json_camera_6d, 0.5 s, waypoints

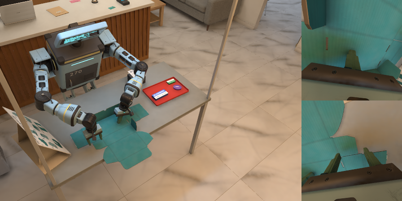R -369 267 1592, 1 70 71, -83 40 -39, 70. L -236 155 1757, -32 81 49, -75 9 -65, 0. Base. Camera 2178, 4 -72 -70
{"right": {"position": [-0.369, 0.267, 1.592], "rotation": [0.561, 0.585, -0.585, -0.828, 0.404, -0.390], "gripper": 0.070}, "left": {"position": [-0.236, 0.155, 1.757], "rotation": [0.571, 0.581, -0.580, -0.754, 0.093, -0.650], "gripper": 0.000}, "base": [0.000, 0.000, 0.000]}

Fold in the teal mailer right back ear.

{"right": {"position": [-0.361, 0.288, 1.614], "rotation": [0.564, 0.586, -0.582, -0.825, 0.406, -0.392], "gripper": 0.070}, "left": {"position": [-0.237, 0.163, 1.766], "rotation": [0.570, 0.587, -0.575, -0.756, 0.099, -0.648], "gripper": 0.004}, "base": [0.000, 0.000, 0.000]}
